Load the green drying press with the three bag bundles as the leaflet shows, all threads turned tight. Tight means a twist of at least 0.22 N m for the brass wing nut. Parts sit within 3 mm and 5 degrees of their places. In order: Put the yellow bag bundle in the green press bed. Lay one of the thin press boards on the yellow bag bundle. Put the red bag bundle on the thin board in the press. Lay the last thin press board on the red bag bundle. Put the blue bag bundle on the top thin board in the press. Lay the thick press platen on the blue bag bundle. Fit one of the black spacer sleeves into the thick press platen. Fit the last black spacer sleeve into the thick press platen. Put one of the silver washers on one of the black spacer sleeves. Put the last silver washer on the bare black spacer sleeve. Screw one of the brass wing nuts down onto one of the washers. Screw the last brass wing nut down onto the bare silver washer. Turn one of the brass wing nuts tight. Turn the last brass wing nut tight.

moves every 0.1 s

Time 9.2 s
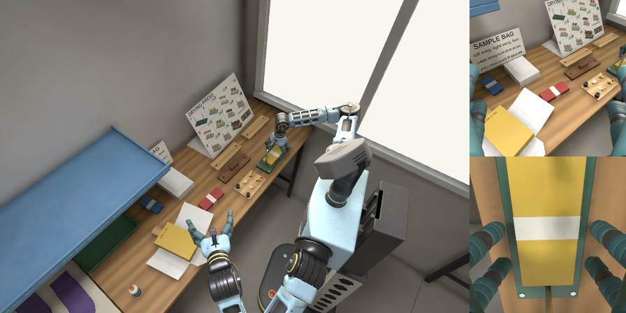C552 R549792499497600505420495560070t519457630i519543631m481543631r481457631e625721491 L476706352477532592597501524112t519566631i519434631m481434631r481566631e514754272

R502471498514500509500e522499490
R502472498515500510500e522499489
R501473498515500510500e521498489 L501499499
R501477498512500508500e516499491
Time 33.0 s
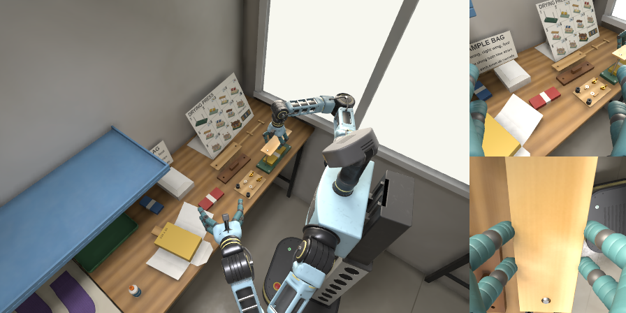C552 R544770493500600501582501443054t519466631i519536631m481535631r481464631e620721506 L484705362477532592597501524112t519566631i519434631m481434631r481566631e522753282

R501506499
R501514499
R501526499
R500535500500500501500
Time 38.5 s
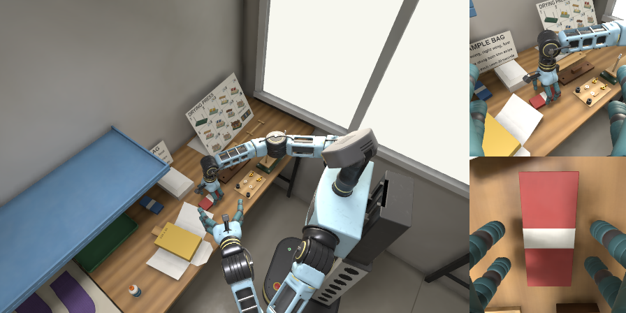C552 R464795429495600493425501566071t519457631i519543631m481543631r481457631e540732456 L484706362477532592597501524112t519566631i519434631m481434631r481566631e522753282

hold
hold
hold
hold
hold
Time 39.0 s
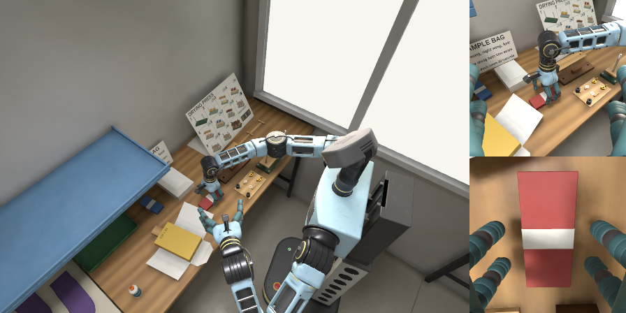C552 R464795429494600493425500566071t519457631i519543631m481543631r481457631e540732456 L484706362477532592597501524112t519566631i519434631m481434631r481566631e522753282

R502500502
hold
hold
R502499501
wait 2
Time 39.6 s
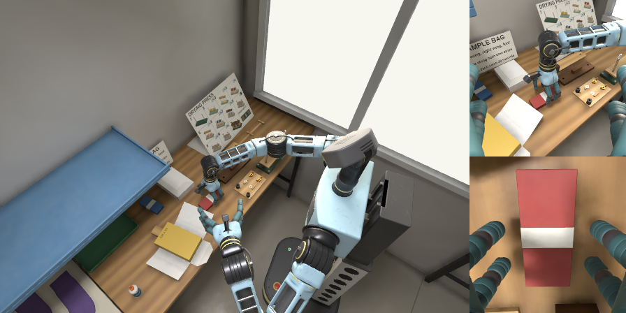C552 R464795430494600493425500566071t519457631i519543631m481543631r481457631e541733457 L484706362477532592597501524112t519566631i519434631m481434631r481566631e522753282

R502504500
R502509500
R502514499
R501515500t500505500i500495500m500495500r500505500
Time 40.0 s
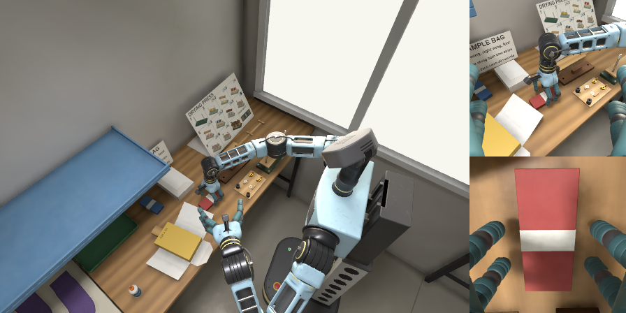C552 R464797430494600493425500566071t519457631i519543631m481543631r481457631e541734456 L484706362477532592597501524112t519566631i519434631m481434631r481566631e522753282

R501514500
R502510500t500505500i500495500r500505500
R502506500t500505500i500495500m500495500r500505500
Rt500505500i500495500m500495500r500505500
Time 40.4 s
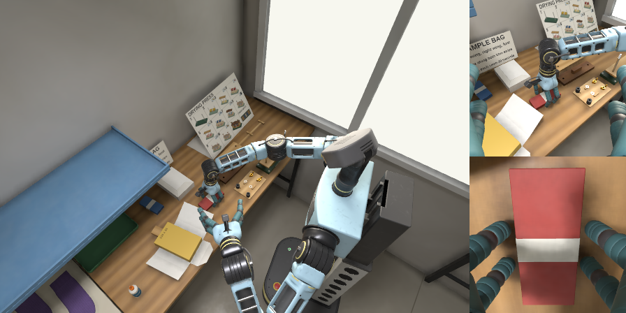C552 R464802429494600493425500566060t519462631i519538631m481538631r481462631e541735455 L484706362477532592597501524112t519566631i519434631m481434631r481566631e522753282

Rt500505500i500495500m500495500r500505500
Rt500505500i500495500m500495500r500505500
R502499500501500500500t500505500i500495500m500495500r500505500
Rt499500500i500499500m500500499r500505500
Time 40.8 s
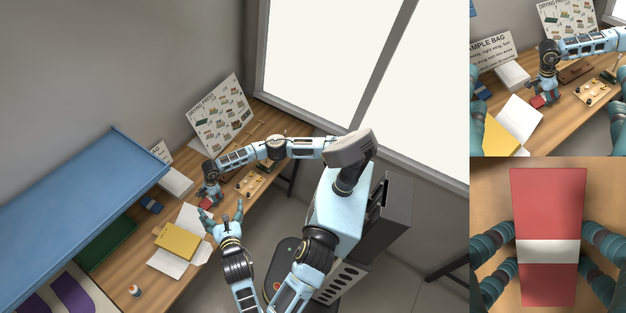C552 R464802429494600493425500566051t519467631i519534631m481534631r481466631e541736455 L484706362477532592597501524112t519566631i519434631m481434631r481566631e522753282

Rt500502500i500496500m500496500
Rt500507499i500489498m500489498r500510498
Rt500511498i500482497m500482497r500515497
Rt500511497i500482496m500482496r500516496
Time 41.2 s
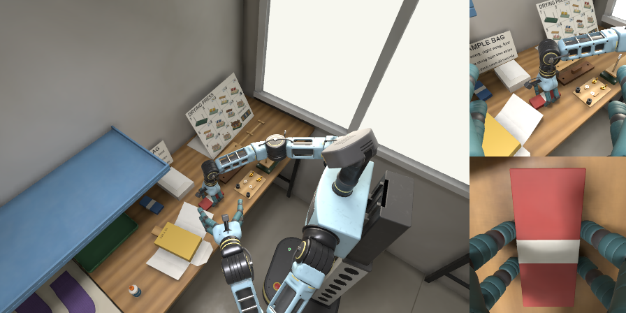C552 R464802429494600494425500566047t519469631i519532631m481532631r481469631e540736455 L484706362477532592597501524112t519566631i519434631m481434631r481566631e522753282

Rt500510498
Ri500485497r500515497
Rm500485497
hold
R501495501
R502489501
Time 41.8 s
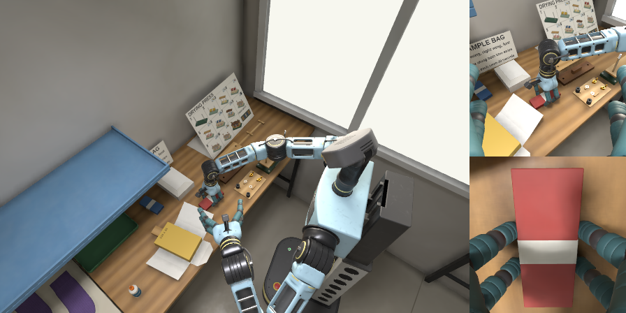C552 R464802429494600494425500566045t519470630i519531631m481531631r481470631e540735455 L484706362477532592597501524112t519566631i519434631m481434631r481566631e522753282

R502476501500500502500
R502460501500500504500
R502445501500500506500
R503436501500500508500
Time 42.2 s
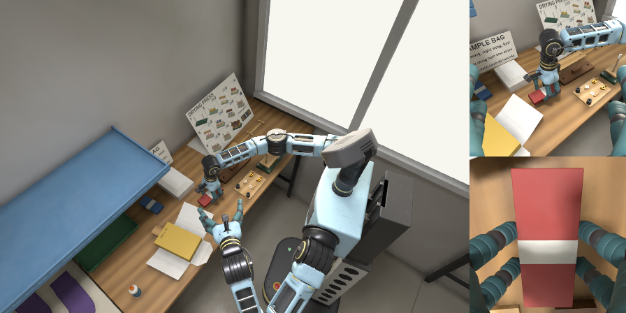C552 R464790429490599494425497566045t519470630i519531631m481531631r481470631e541730460 L484706362477532592597501524112t519566631i519434631m481434631r481566631e522754282

R504432501501500510500
R505433503501500511500
R512441509502500512500
R524456518502499511500
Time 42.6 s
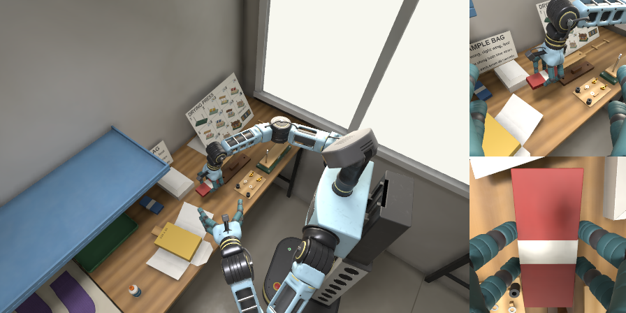C552 R465768430478597496426486566045t519470630i519531631m481531631r481470631e545721470 L484706362477532592597501524112t519566631i519434631m481434631r481566631e522754282

R536471529503499510500
R546484538504500509500
R552491542504500507500
R555495544505500505500
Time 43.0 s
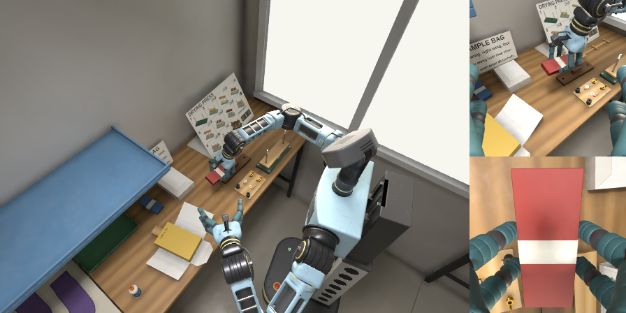C552 R479760441466594500428474564045t519470630i519531631m481531631r481470631e558718488 L484706362477532592597501524112t519566631i519434631m481434631r481566631e522754282

R556496544505500502500
R556496545505500499500
R555496545505500497500
R554495545505500496500
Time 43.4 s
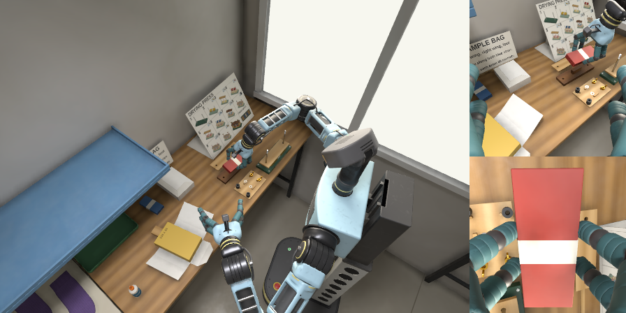C552 R497758456464593505428469563045t519470630i519531631m481531631r481470631e576718501 L484706362477532592597501524112t519566631i519434631m481434631r481566631e522754282

R554495545505500495500
R555495545505500495500
R555495545505500494500
R554495545504500493500
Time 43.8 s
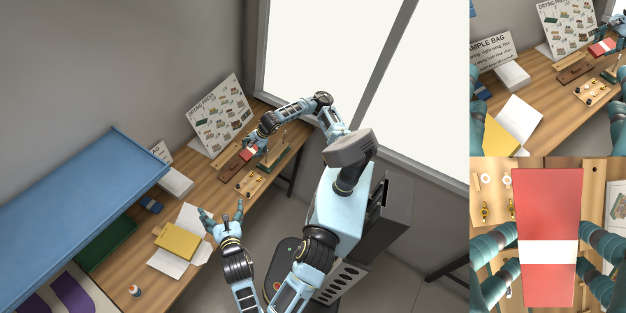C552 R516757471468594510427469561045t519470630i519531631m481531631r481470631e597718507 L484706362477532592597501524112t519566631i519434631m481434631r481566631e522754282

R554495545502500491500
R554495545500500489500
R553496545497500489500
R551498544495499488500
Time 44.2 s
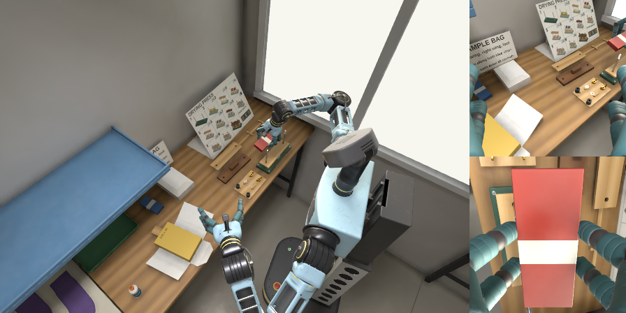C552 R534755486478597511424476560045t519470630i519531631m481531631r481470631e616719507 L484705362477532592597501524112t519566631i519434631m481434631r481566631e522754282

R544508538494499489500
R532523527493499491500
R520541517493499492500
R509556508492499494500
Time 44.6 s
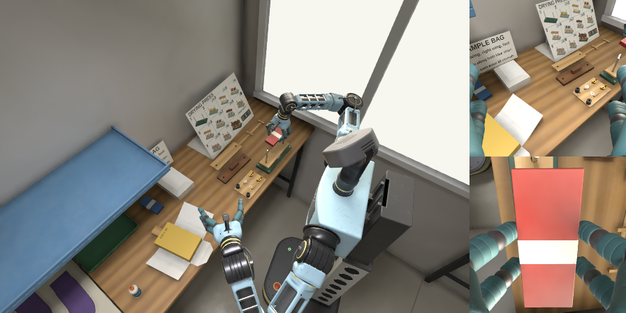C552 R546761497488599502421489560045t519470630i519531631m481531631r481470631e628720504 L485705362477532592597501524112t519566631i519434631m481434631r481566631e522754282

R504563503492499494500
R501563501493500496500
R501554500495500497500
R501540500
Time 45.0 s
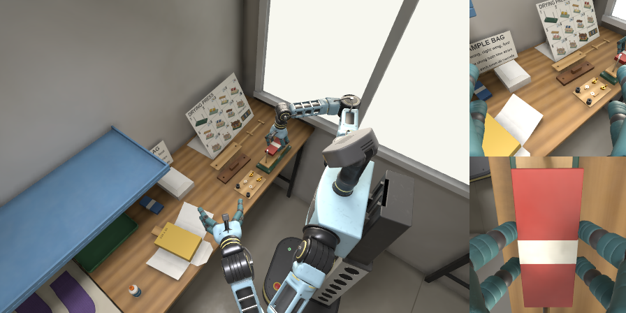C552 R547783497494600494420499560045t519470630i519531631m481531631r481470631e627722504 L484705362477533592597501524112t519566631i519434631m481434631r481566631e522753282

R501525500
hold
R501504499
hold
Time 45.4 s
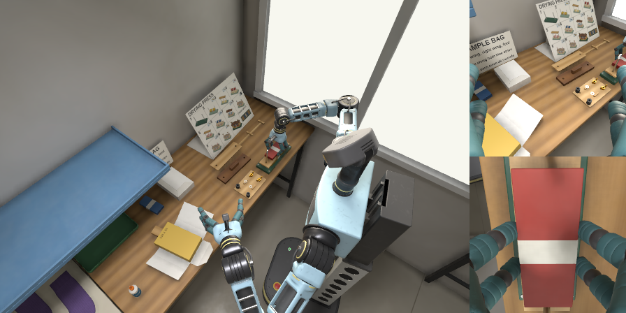C552 R547789497495600493420500560045t519470630i519531631m481531631r481470631e626723504 L484705362477532592597501524112t519566631i519434631m481434631r481566631e522753282

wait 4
R500499499
hold
hold
R500499499
hold
hold
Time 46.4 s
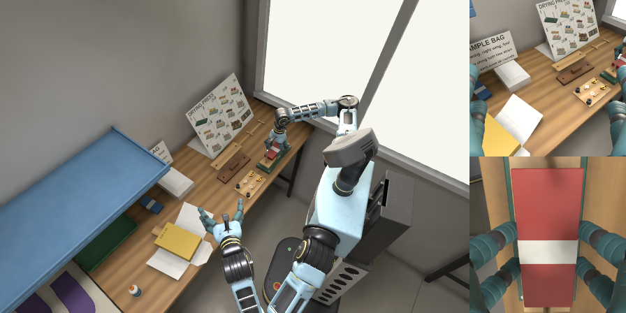C552 R547789497494600493420500560045t519470630i519531631m481531631r481470631e626723505 L484705362477532592597501524112t519566631i519434631m481434631r481566631e522753282

hold
R501501498501500500500
R502503498
R502505498
R502505498t500507499i499489498m499489498r499511498
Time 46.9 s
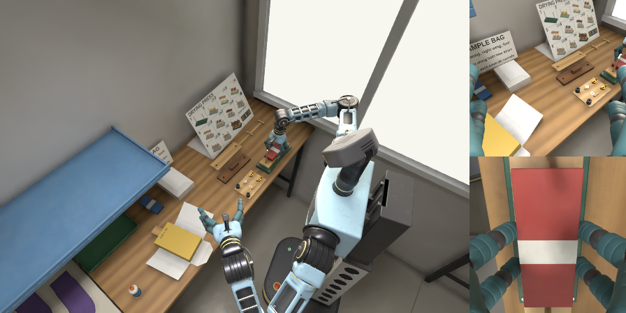C552 R547790497495600494420499560045t519470630i519531631m481531631r481470631e626723505 L484705362477532592597501524112t519566631i519434631m481434631r481566631e522753282

R501504499t500502500i500496500m500496500r500504500
Rt500499500i500501500m500501500r500499500
Rt500497500i500503500m500503500r500497500
Rt500495500i500505500m500505500r500495500
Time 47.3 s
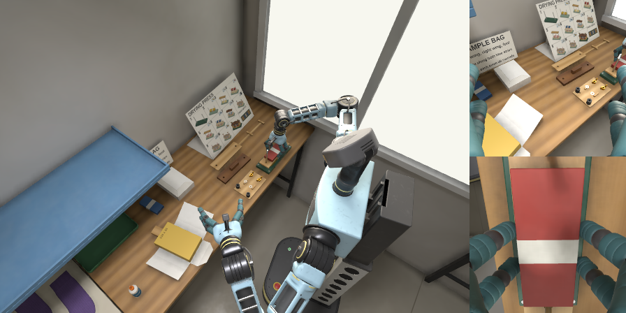C552 R547791497494600494420499560050t519467631i519534631m481533631r481467631e625723505 L484705362477532592597501524112t519566631i519434631m481434631r481566631e522753282

Rt500491500i500509500m500509500r500491500
hold
Rt500495500i500505500m500505500r500495500
Rt500499500
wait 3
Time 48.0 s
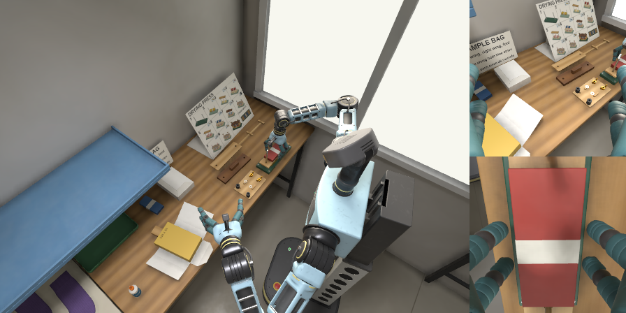C552 R547791497495600494420499560065t519459631i519541631m481541631r481460631e625723505 L484705362477532592597501524112t519566631i519434631m481434631r481566631e522753282

R501493499
R501485499501500500500t500499500i500501500m500501500r500499500
R500471499503500502500
R498458499506500504500
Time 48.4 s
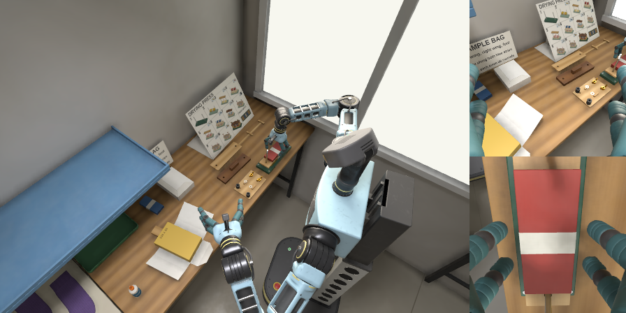C552 R547785497493600496420497560066t519459631i519541631m481541631r481459631e626723504 L484706362477532592597501524112t519566631i519434631m481434631r481566631e522753282

R492448498510500506500
R483446498514500508500
R469454498515501511500
R455467498514501513500e468496508 Le500499500
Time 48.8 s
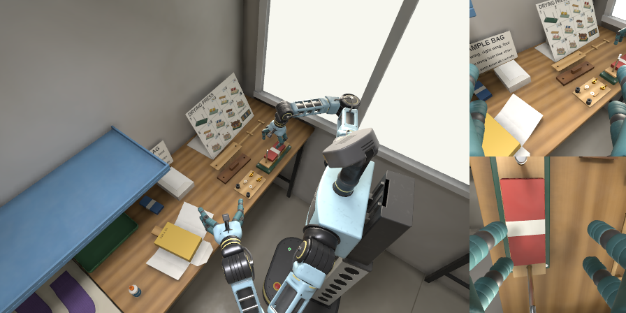C552 R540768497483598511422480559067t519459631i519541631m481541631r481459631e625721505 L485705362477532592597501524112t519566631i519434631m481434631r481566631e522753282

R445484498511500512500
R440497499507500511500
R438506499504499508500
R437511499501499506500
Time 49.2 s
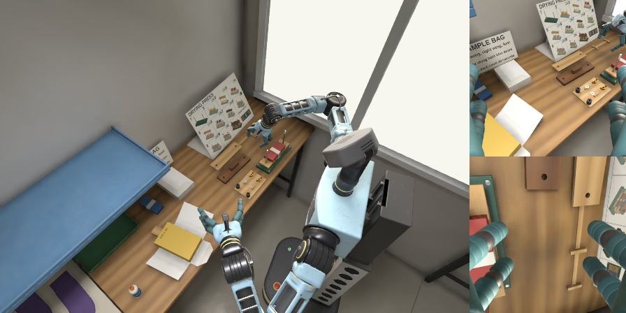C552 R519767497473594519424467557067t519458631i519541631m481541631r481459631e610721507 L484705362477533592597501524112t519566631i519434631m481434631r481566631e522753282

R437513499498499503500
R436515499496500501500
R437518499494500495500
R440522499492500490500
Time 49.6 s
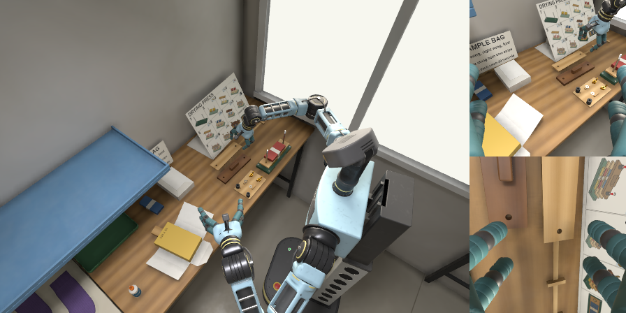C552 R497772497475596513424472558067t519458631i519541631m481541631r481459631e589723505 L484705362477533592597501524112t519566631i519434631m481434631r481566631e522753282

R446529500491499485500
R454536500491500483500
R468544499492500484500
R481548499494500487500
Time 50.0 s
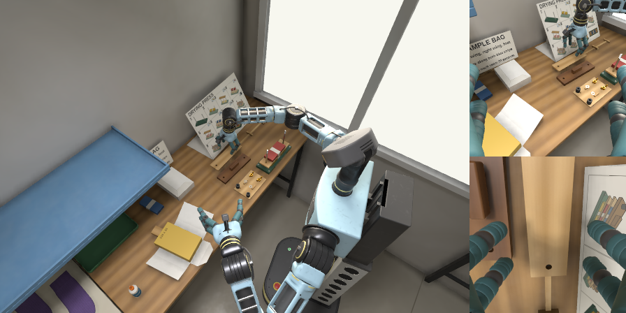C552 R482784497495600502420495560067t519458631i519541631m481541631r481459631e564726493 L484706362477533592597501524112t519566631i519434631m481434631r481566631e522753282

R492541499496500492500
R499530500
R501517500
hold
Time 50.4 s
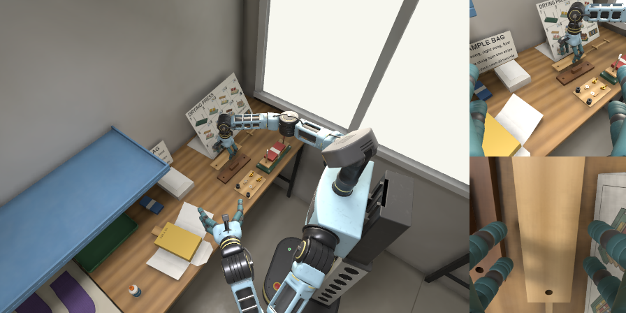C552 R481794496500600500420500560067t519458631i519541631m481541631r481459631e557731486 L484705362477532592597501524112t519566631i519434631m481434631r481566631e522754282

hold
hold
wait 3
R502500500
R503500501
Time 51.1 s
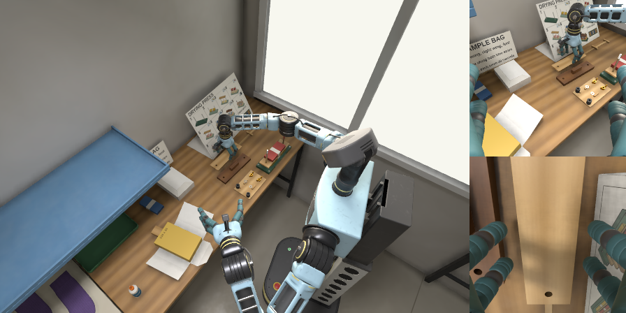C552 R481795496500600500420500560067t519458631i519541631m481541631r481459631e557731486 L484706362477532592597501524112t519566631i519434631m481434631r481566631e522754282

hold
hold
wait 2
R501503500
R501508500
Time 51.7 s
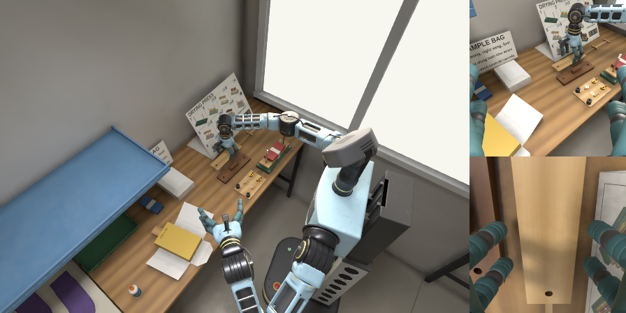C552 R481795497500600500420500560067t519458631i519541631m481541631r481459631e557731486 L484706362477532592597501524112t519566631i519434631m481434631r481566631e522754282

R501512500
R501514501t500506500i500495500m500495500r500505500
R501512501
R502509500m500495500r500505500
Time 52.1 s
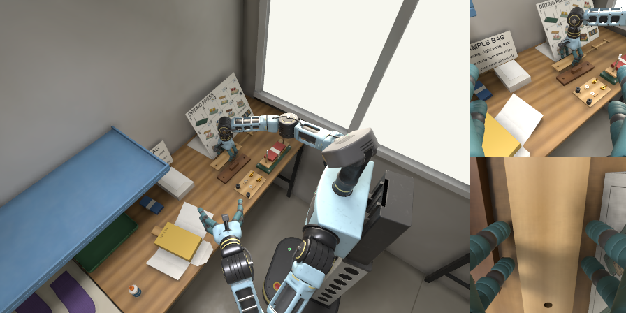C552 R481799497500600500420500560060t519462631i519539631m481539631r481462631e556733485 L484706362477532592597501524112t519566631i519434631m481434631r481566631e522754282

R502505499t500505500i500495500m500495500r500505500
Rt500500501i500499500m500499500r500505500
Rt500503500i500496500m500496500
Rt500509499i500486498m500486498r500513498
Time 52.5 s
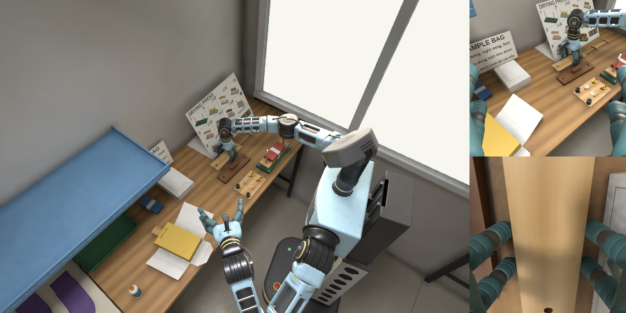C552 R481801497500600500420500560056t519465631i519537631m481537631r481464631e557733485 L484706362477532592597501524112t519566631i519434631m481434631r481566631e522754282

Rt500515497i500477496m500477496r500522496
Rt500516497i500475495m500475495r500524495
R501500500
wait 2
R501494500
R503486500
R510474501502500504500
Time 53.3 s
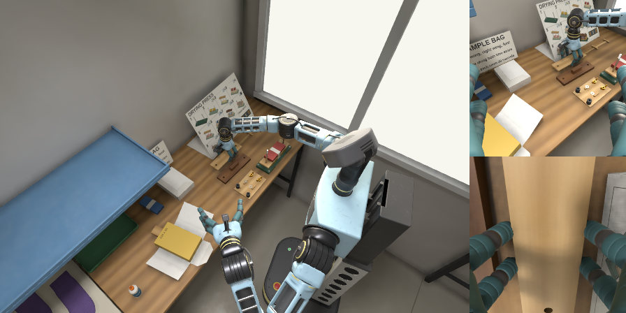C552 R481799497500600500420500560054t519466631i519536631m481536631r481465631e557733485 L484706362477532592597501524112t519566631i519434631m481434631r481566631e522754282

R520464501504500508500
R533461501507500513500
R543463500508500516500
R551466499509500517500
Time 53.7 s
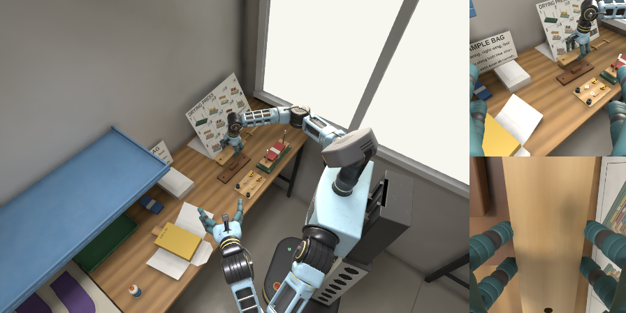C552 R490787497487599508421485560054t519466631i519536631m481536631r481465631e573728499 L484706362477532592597501524112t519566631i519434631m481434631r481566631e522754282

R556468499509500515500
R558469499507500510500
R559469500504500504500
R559469500501500499500
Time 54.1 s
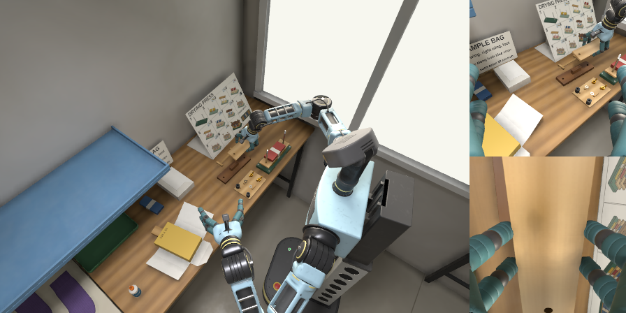C552 R508777497473595517424468557054t519466631i519536631m481536631r481465631e598724507 L485705362477532592597501524112t519566631i519434631m481434631r481566631e522754282

R558470501499501495500
R557470501496501490500
R556470501493500485500
R556473502490500482500
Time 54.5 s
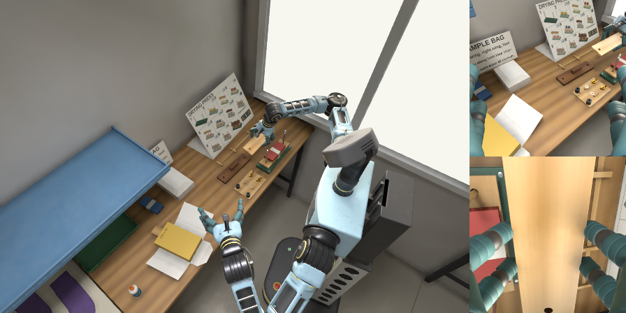C552 R528766497481597514422476559054t519466631i519536631m481536631r481465631e613721507 L485705362477532592597501524112t519566631i519434631m481434631r481566631e522754282

R554477502489500483500
R547489501490500486500
R538502501492500489500
R524512500
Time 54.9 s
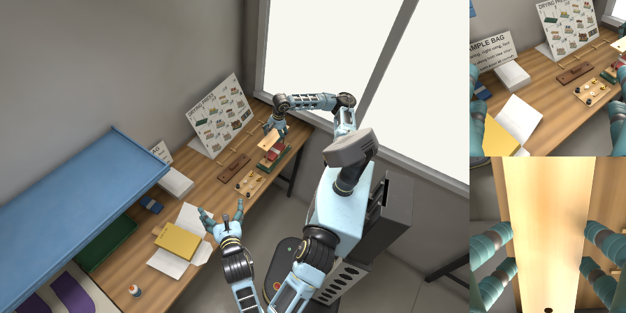C552 R544762497497600503420496560054t519466631i519536631m481536631r481465631e621720506 L485705362477532592597501524112t519566631i519434631m481434631r481566631e522753282

R512515500
R504511500
hold
hold
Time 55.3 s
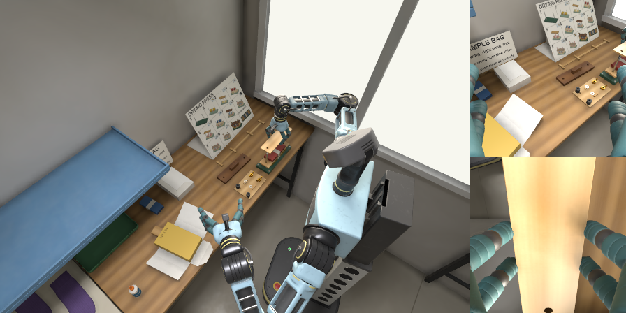C552 R547766498500600501420500560054t519466631i519536631m481536631r481465631e623721505 L484706362477532592597501524112t519566631i519434631m481434631r481566631e522753282

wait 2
R501500498
R501501498
R501501498
R501501498
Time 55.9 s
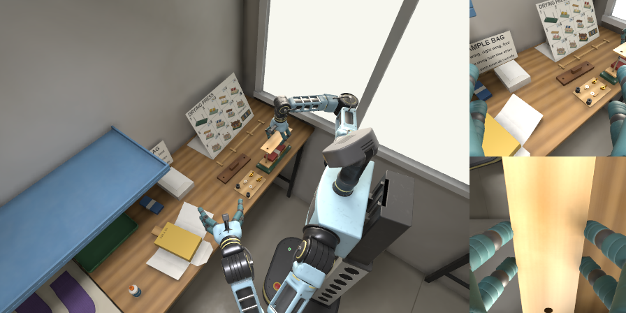C552 R547767497500600501420500560054t519466631i519536631m481536631r481465631e623721505 L484705362477532592597501524112t519566631i519434631m481434631r481566631e522753282

R501502499
R501504499
R501505500
R501506499
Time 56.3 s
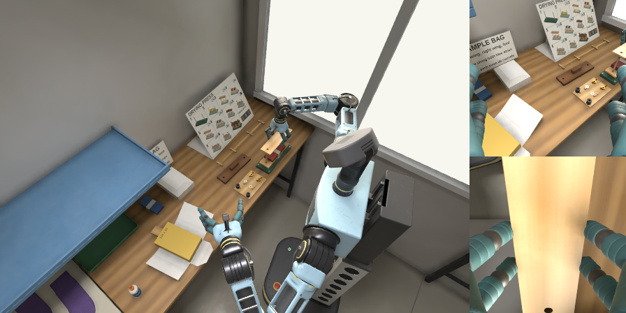C552 R547768497500600501420500560054t519466631i519536631m481536631r481465631e623721505 L484705362477532592597501524112t519566631i519434631m481434631r481566631e522753282

R501506500
R501506499
R501504500
hold
